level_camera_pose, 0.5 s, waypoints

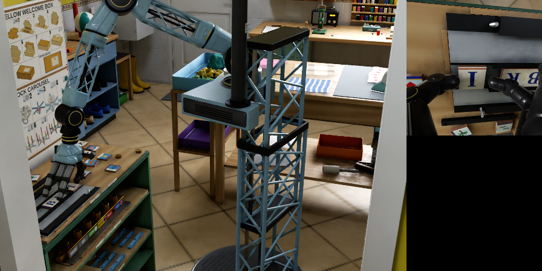R -512 947 1721, -7 99 -10, -34 -12 -93, 49, tips 0 -37 158, 30 117 163, 0 35 161, -30 116 163. Base. Camera 978, 0 40 92, 100 1 0
R372737680493599490466488407049t500500500i500500500m500500500r500500500 B500500500

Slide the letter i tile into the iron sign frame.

R365737663495599488466487407049i500503499r500502499
